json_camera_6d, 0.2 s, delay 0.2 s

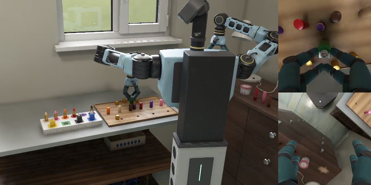R 447 -199 1733, -3 93 36, -88 -20 44, 112, tips 19 -66 131, 19 66 131, -19 66 131, -19 -66 131. L -51 30 1872, -3 93 36, -97 5 -22, 19, tips 19 17 130, 19 -18 131, -19 -6 127, -19 5 126. Base. Camera 1552, 3 -93 -36
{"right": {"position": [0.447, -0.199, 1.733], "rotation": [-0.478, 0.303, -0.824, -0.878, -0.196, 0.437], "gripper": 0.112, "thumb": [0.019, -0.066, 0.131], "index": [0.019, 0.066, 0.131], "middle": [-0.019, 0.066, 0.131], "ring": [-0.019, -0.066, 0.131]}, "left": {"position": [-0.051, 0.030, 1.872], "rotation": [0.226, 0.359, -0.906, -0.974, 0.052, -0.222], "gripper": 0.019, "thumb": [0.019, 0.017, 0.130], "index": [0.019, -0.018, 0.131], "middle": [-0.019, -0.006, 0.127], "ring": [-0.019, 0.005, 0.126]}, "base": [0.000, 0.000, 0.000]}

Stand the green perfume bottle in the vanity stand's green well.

{"right": {"position": [0.447, -0.199, 1.732], "rotation": [-0.478, 0.304, -0.824, -0.878, -0.196, 0.437], "gripper": 0.112, "thumb": [0.019, -0.066, 0.131], "index": [0.019, 0.066, 0.131], "middle": [-0.019, 0.066, 0.131], "ring": [-0.019, -0.066, 0.131]}, "left": {"position": [-0.071, -0.041, 1.822], "rotation": [0.233, 0.358, -0.904, -0.972, 0.056, -0.229], "gripper": 0.005, "thumb": [0.019, -0.003, 0.121], "index": [0.019, 0.014, 0.115], "middle": [-0.019, 0.011, 0.117], "ring": [-0.019, -0.012, 0.116]}, "base": [0.000, 0.000, 0.000]}
